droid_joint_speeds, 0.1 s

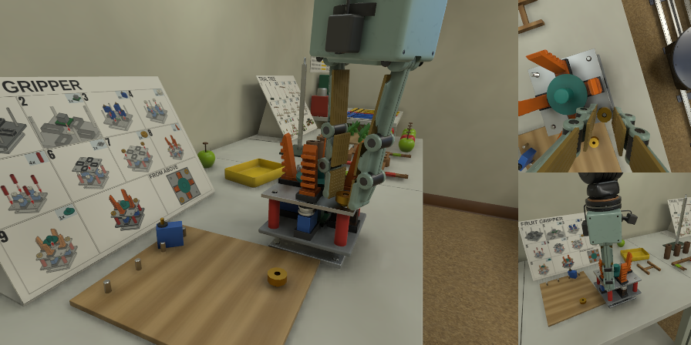R joints 23 40 119 -10 18 126, 647 -280 133, 2 -7 -100, -65 76 -7, 30. Torso joints 158. Base. Camera 758 120 278, 3 -95 -31, -100 -3 2

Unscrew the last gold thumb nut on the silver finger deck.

[0.05, 0.03, -0.10, 0.30, 0.18, 1.33, 0.83, 0.000, 0.000, 0.000, 0.00]
